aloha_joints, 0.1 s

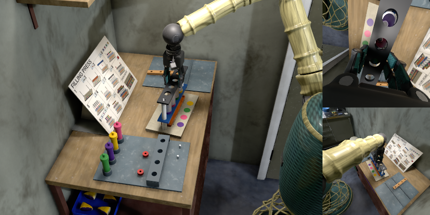R joints 155 29 27 104 -38 -70 -52, 691 -228 195, -1 0 -100, 100 -9 -1, 51. Torso joints 476. Camera 405 997 1140, 21 -72 -66, -97 -25 -3
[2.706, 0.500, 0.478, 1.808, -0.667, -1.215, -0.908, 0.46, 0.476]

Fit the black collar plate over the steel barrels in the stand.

[2.696, 0.505, 0.480, 1.822, -0.687, -1.197, -0.900, 0.39, 0.476]
